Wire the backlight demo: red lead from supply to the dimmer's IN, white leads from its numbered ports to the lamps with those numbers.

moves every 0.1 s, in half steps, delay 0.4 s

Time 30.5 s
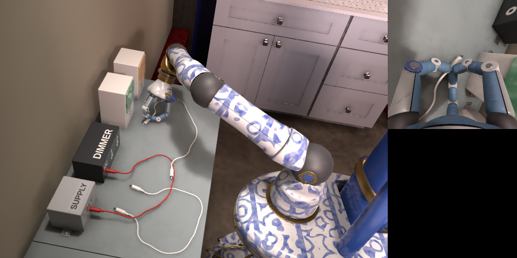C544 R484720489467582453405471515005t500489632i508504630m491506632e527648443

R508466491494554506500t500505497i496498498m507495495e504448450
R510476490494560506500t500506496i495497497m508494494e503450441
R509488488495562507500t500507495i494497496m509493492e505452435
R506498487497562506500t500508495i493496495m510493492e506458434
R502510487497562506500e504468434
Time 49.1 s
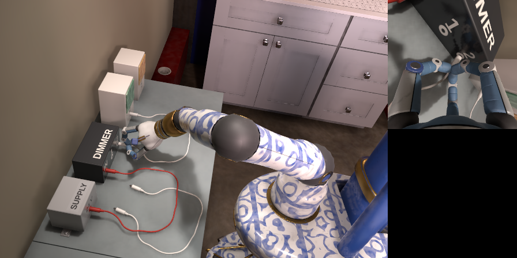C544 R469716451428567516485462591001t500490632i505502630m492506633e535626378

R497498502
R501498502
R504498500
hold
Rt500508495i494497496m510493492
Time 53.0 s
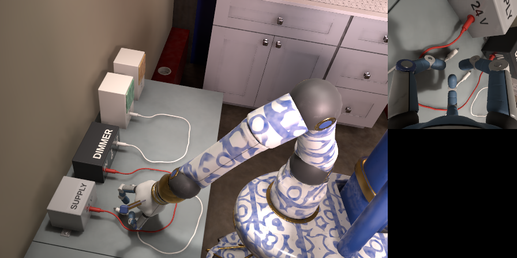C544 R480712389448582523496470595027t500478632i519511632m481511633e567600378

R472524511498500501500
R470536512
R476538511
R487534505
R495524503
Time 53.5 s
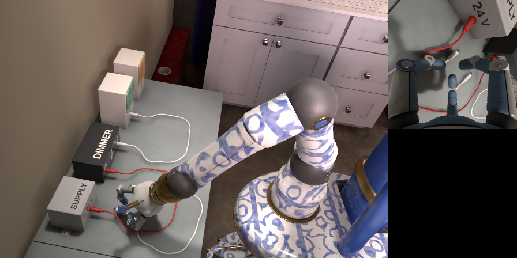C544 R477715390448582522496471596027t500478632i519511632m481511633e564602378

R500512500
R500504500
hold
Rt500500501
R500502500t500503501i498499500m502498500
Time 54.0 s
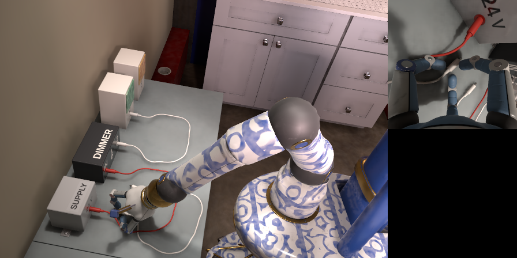C544 R473722392447582522496471596027t500479632i519511632m481511633e558608371

R501508502t500505500i496498500m504497500
R502514503t500505500
R500514504t500504500i496498500m504497500
R498514504503500501500t500503501i496497500m503497500
R498512504t500503501i496497500m503496500
Rt500503501i496497500m503496501
Rt500504501i499500500
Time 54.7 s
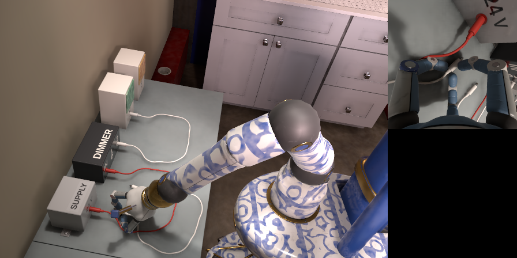C544 R474722392447582521496472596018t500484632i515509632m486510632e558608371

Rt500501501m498499501
Rt500502498i495497497m503497497
Rt500503498i494496497m504496497
R498502504i494496497
R497494502
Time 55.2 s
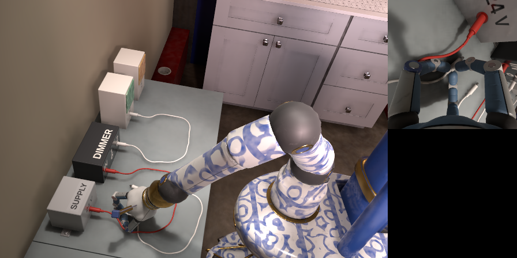C544 R474723392447582522496472596010t500488633i513507633m490508633e559609370

R497484502
R498474501t500504498i497499499m504496497
R501464506500498500500i497498499m505496496
R502456515501496502500i499499500m504496497
R505450541501494506500i499499500
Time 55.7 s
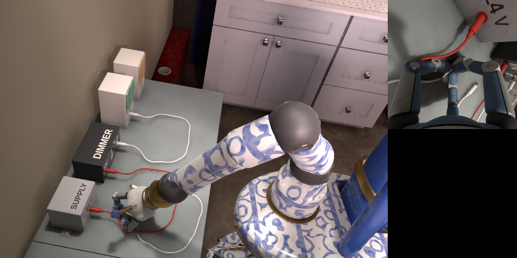C544 R473722392447582522496471596005t500489632i508504630m491507632e559608372

R508452567502492508500t500504497i498499499m505495496
R508462592502490508500t500505497i497498499m507495495
R507476606502490508500i497498498m507494495e508506477
R506490612503488510500e480526461
R501500612504488511500t500506496i497498498
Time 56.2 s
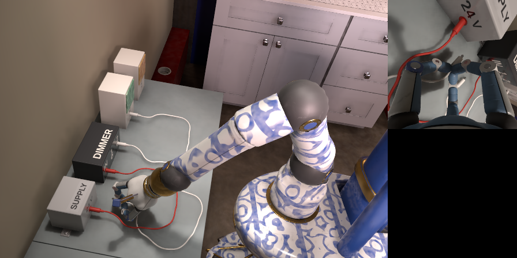C544 R474711398444580521493470595002t500490632i506503629m491506632e565600381

R494518602503486514500m507494494
R489536582503486514500
R489544550i496498498m508494494
R492544523t500507496i495497497m509493493
R497528506i496498498m508494494
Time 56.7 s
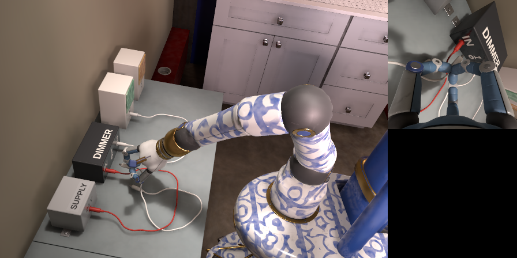C544 R476707424436575517486467593002t500490632i505503629m492506633e562604375

R500512500500498500500t500506496
hold
Rt500506496
R497498499
R487496501
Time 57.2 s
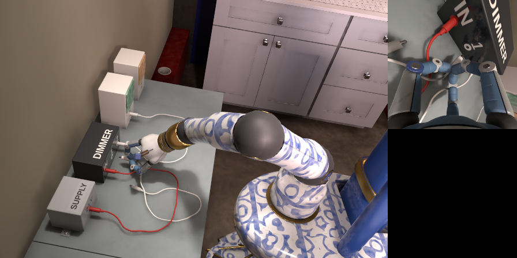C544 R473717436431571514482465592001t500490633i505503630m492506633e544618372

R476496502500498500500
R474498503
R480498502
R487498501
R489500501
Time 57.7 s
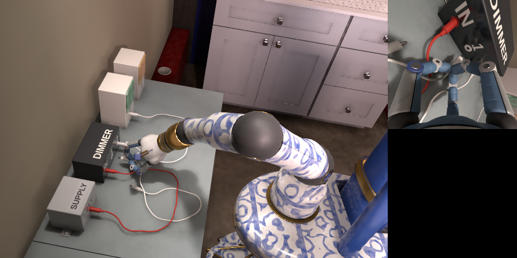C544 R472716436431571513481465592001t500490633i505503630m492506633e544619373

hold
Rt500507496i495497497m509493493
Rt500508495i494497496m510493492
Rt500509494i493496495m511492491
hold
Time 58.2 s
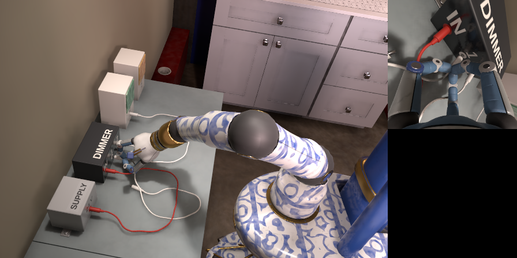C544 R468716436431571513480465591001t500490633i505503630m492506633e543619374

R492498502500500504500
R488498502501500506500
R486498503502500508500
R483500503502500508500
R481502504
R479500503499500503500
hold
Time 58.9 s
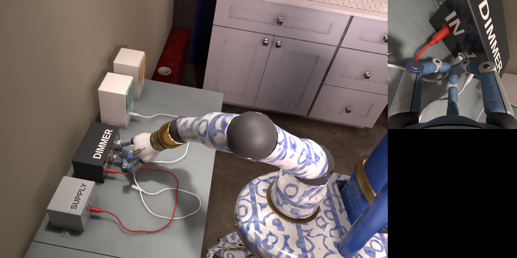C544 R467716436429569513481464591001t500490633i505503630m491506633e542621373

hold
R492500502
R497500502
R500498500
R503498501
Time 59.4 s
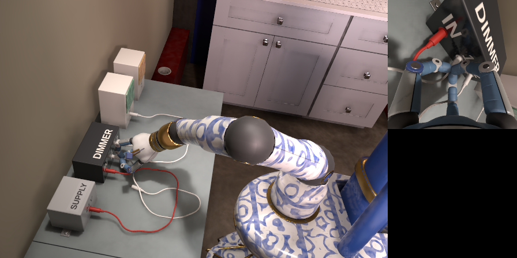C544 R466716437427567513482463591001t500490632i505503629m491506633e541622373

R503498501
hold
hold
R503500501t500507495i495497496m510493492
Rt500500497i502501499m502498495
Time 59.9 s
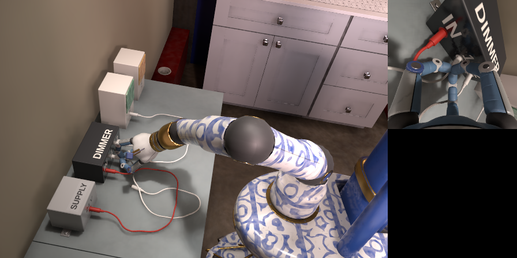C544 R466715436427567513482463591001t500490633i505503630m491506633e541622372

R504498500t500491499i511506502m493503498
Rt500489500i513508502m490505499
Rt500489501i512507503m489505501
Rt500495501m494503502
hold
R500500500
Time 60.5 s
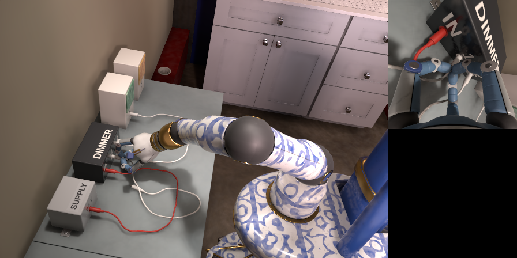C544 R467715437427567513482463591014t500484632i512507631m488508631e541622372

R502500499
R504498500
R516488496
R529474490499502498500
R544466477499506494500
R555464459499508489500
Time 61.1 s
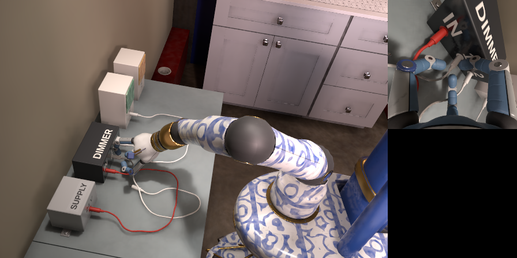C544 R467715436427567513482463591027t500479633i519511632m481511633e542621372

R559470441498512488500
R557482426498516485500
R550498421497516483500
R541510426496516484500
R525518442496514484500
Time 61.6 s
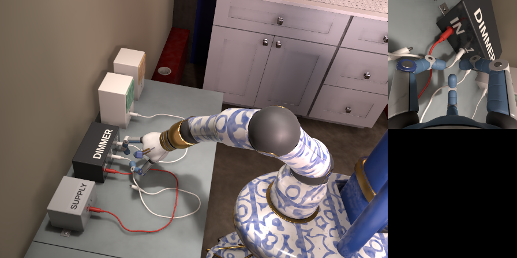C544 R477708430431570516485464592027t500479633i519511632m481511633e559608371

R511522462497514486500
R501516481497510490500
R500506491497504495500
hold
R500500500
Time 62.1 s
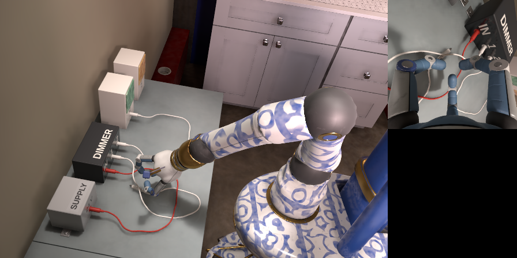C544 R488710412444580522493469595027t500479633i519511632m482511633e572600375

hold
R501508502
R504524502
R505534504500502500500
R504538502
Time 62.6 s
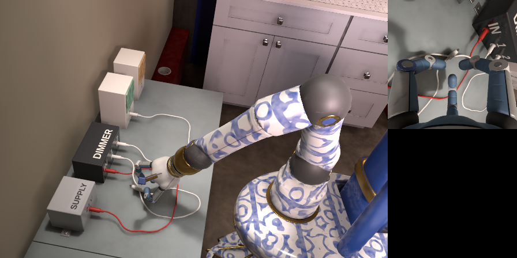C544 R488712410447582522496471596027t500479633i519511632m482511633e572598379

R504536502
R501528502
R497516502e483514491
R488506502e484502509
R480502505e483500514
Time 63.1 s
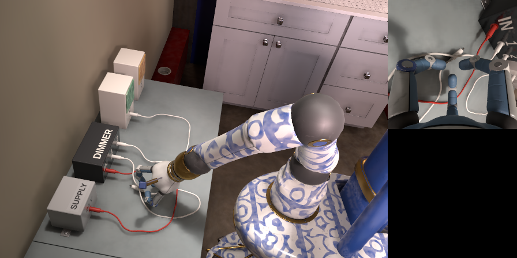C544 R489719411447582523496471596027t500479633i519511632m482511633e566607367

R471502505e479502516
R465502508e478504517
R466502510e476504518
R471502510500500500500e479504516
R475502509e484504512
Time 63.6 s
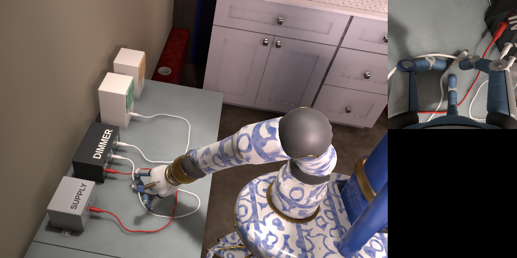C544 R486722412447582523496471596026t500479632i519511632m482511633e561608368

Re492504502
R503500501t500499500
R516500496
R522500494m499500499
R518500495t500499501
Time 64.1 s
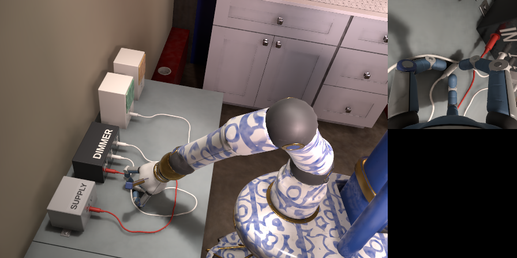C544 R479722414447582522496472596026t500479632i519511632m482511633e557608373

Rm499500500
Rt500499501
Rm500500501
hold
R500506500t500505500i496498500m504498500
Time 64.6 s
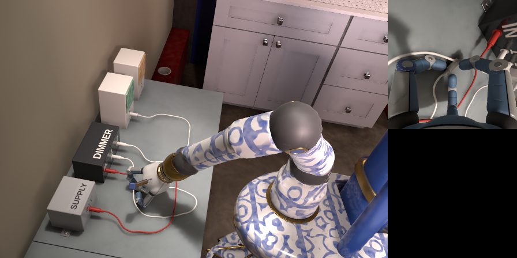C544 R482722413447582522496472596027t500479632i519511632m481511632e560609369

R499512503500498500500m505497500
R500516504i496498500
R498514505502498499500t500504501i496497500m504497500
Rt500503501i496497500m503496500
Rt500503501i496497500m503496500
Rt500504501i495498500m503496501
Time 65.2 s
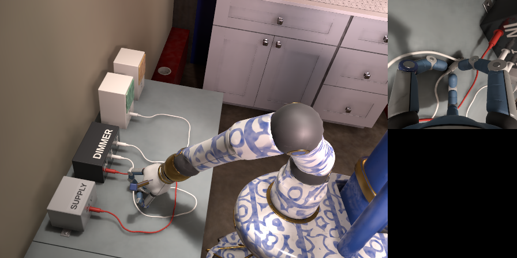C544 R483722412447582521496473596019t500483632i516509633m485510632e559609369

Rt500504501i500501500m503497501
Rt500500499i498499499m500498499
Rt500502497i495497496m503496496
R499506503t500501498i495497497
R504498500m502497498
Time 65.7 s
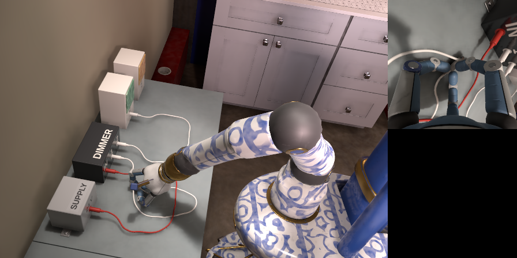C544 R483723413447582521495473596011t500487632i513507633m490507632e559609370

R513494495i498499500
R521494493
R525496491t500503499i499499501m504497498
R525498491t500504498i498499500m504496497
R520494491t500503499i498498499m502497499
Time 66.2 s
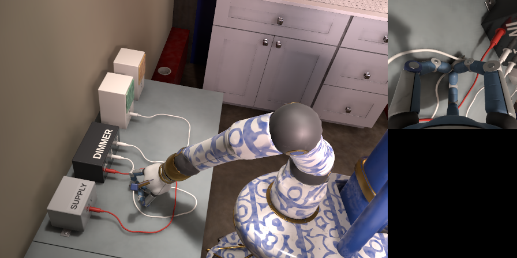C544 R483722413447582521495472596006t500488631i509505630m491506631e561609369

R510486494t500504498i496498498m503497498
R503474505501500502500t500505497i495497497m506495495
R501464518501498502500m507495495
R501462538501496502500t500505497
R502464568502496503500
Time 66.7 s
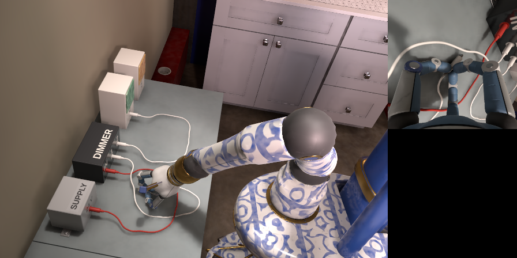C544 R489721410447582521495472596005t500489632i508505630m492506632e566607367

R501470591501494506500i497498499m507494495
R503476606501494506500e476492546
R503482615502494503500
R504488620502496503500
R503494618501496506500
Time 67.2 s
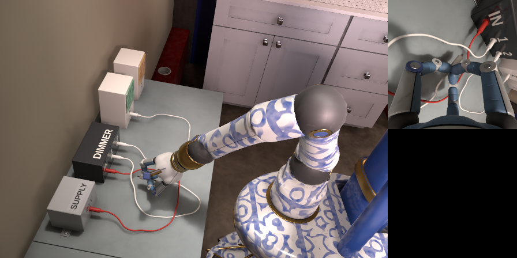C544 R490712421444580521493470595002t500490632i506503629m492506632e568601377

R503496618501496506500
R502498621502496503500
R502500621502496503500
R501502619502496503500
R501504619500496504500t500506496i496498497m508494493
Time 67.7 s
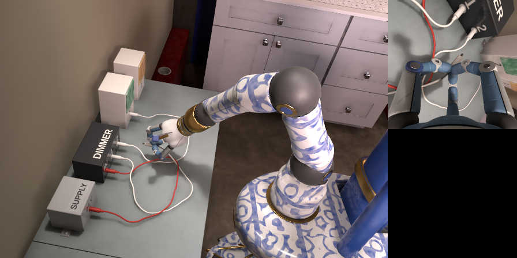C544 R491708452440577519489469594002t500490632i506503630m492506633e555603391

R499506620501496506500t500506497i496498498m508494494
R499508620501496506500t500507496i496498497m509494493e455554587
R496510619503496505500t500508495i495497496m510493492e462558591
R495514620503496505500t500509494i493496495m511492491e474558595
R492516615501496506500e484560597
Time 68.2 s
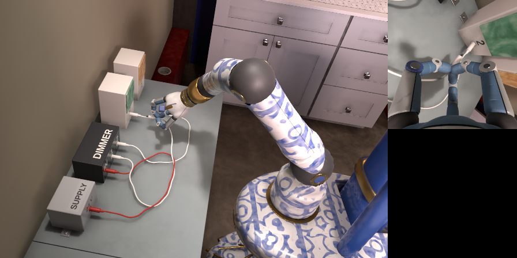C544 R491709484437576517486468594002t500490632i505503629m492506633e540613412

R490518604502496508500e492562592
R486520584502496508500
R481522559
R482518533
R488508511
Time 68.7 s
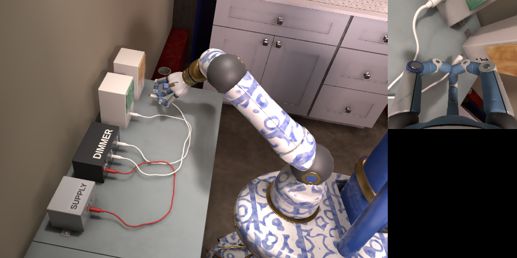C544 R490712515433573514483466593001t500490632i505503630m492506633e533629437

Rt500507495i495497496m510492492
Rt500506496i496498497m508493493
hold
hold
Ri496498498
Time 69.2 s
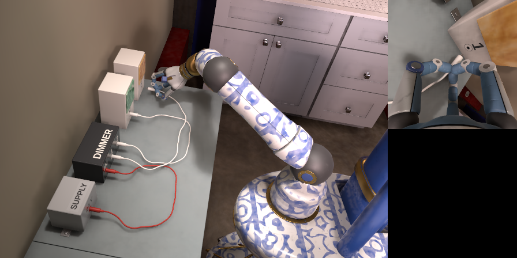C544 R487717527431571514482465592001t500490633i505503630m492506633e533636445

R500498500
hold
R500498500
hold
hold
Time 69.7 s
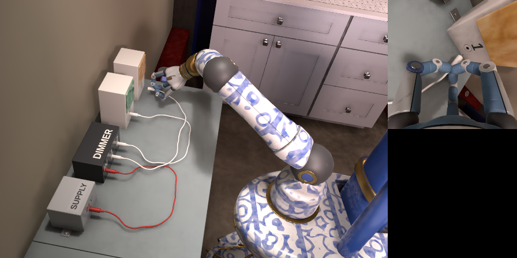C544 R487717526431571514483465592001t500490633i505503630m492506633e533636444

R491498500
R482496501500502500500
R481496499
R484498500
R488500502
R489500501
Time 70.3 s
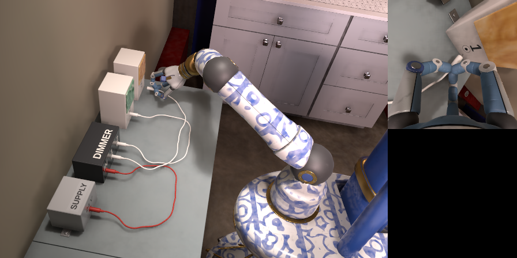C544 R485716527431571514483465592001t500490633i505503630m492506633e533636444

R494500501
Rt500507495i495497496m509493492
Rt500508495i494497496m510492492
Rt500509494i493496495m511492491
R495500498501500502500
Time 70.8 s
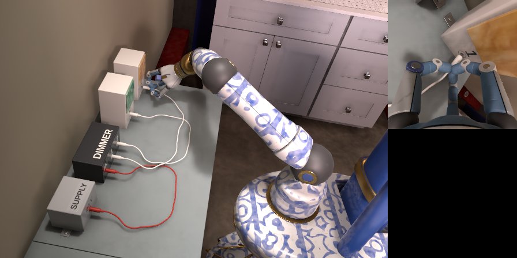C544 R482716527431571515484465592001t500490633i505503630m492506633e532637444

R492500498502500503500
R487502498503500505500
R483502498501500506500
R479502500501500506500
R477500499501500506500
R476502498
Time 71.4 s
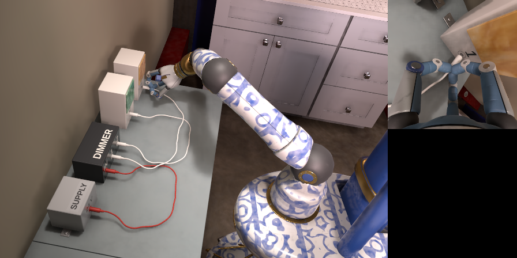C544 R482716527430570515484464592001t500490633i505503630m492506633e532637444

hold
hold
R491502500
R497500502
R501500502
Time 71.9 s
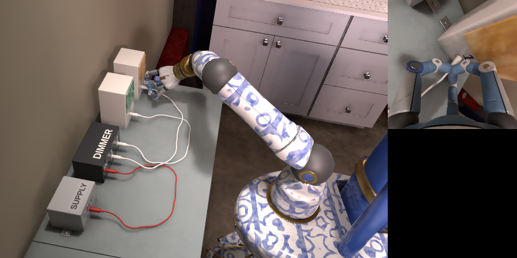C544 R480716527428567517486462592001t500490632i505503629m491506633e532637444

R504500500
hold
Rt500506496i496498497m509493493
hold
hold
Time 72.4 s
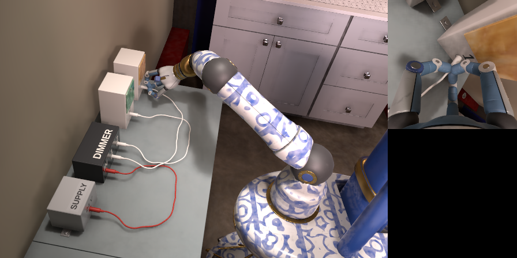C544 R480716527427567516486462591001t500490632i505503630m492506633e533637444

R503498501t500504496i498499498m506495494
Rt500494500i507504501m497500497
R504498500t500484500i517510502m486507499
Rt500480502i520512503m482509500
Rt500484501m484509501
hold
